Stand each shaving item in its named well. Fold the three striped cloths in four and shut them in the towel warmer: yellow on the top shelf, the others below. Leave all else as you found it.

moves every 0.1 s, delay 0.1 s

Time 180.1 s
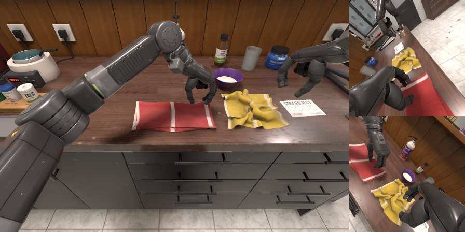C544 R575566348499600501465499594033t515523624i523571625m506571625r490541566l479539559e625536260 L517588361500600500400500490027t515474624i524431625m506432625r490460566l478461560e434563313 E500539

R521491503 L513524505501507500500e521504499
R517492503499502500500 L504526501
R511493502 L498521500
R507495501500501499500 L498515499
R504497500500501499500 L499507499
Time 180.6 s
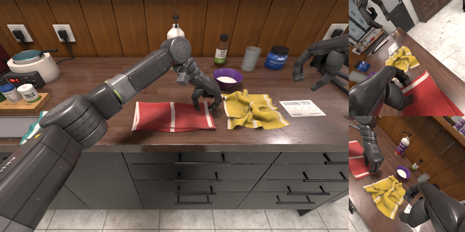C544 R584563350499600500468500595033t515523624i523571625m506571625r490541566l479539559e625536259 L522600364500600500400500499027t515474624i524431625m506432625r490460566l478461560e444566313 E500539

hold
hold
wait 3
R498498499
L499498498
hold
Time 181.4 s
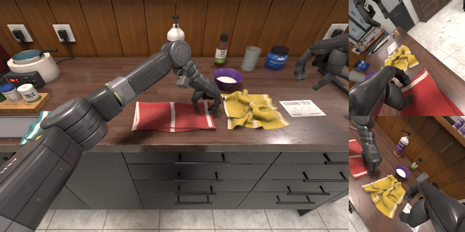C544 R585563350500600500468500595033t515523624i523571625m506571625r490541566l479539559e625536259 L522601363500600500400500499027t515474624i524431625m506432625r490460566l478461560e443567313 E500539

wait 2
L498499499
L498501499
L499502499
L499503499
L499502499
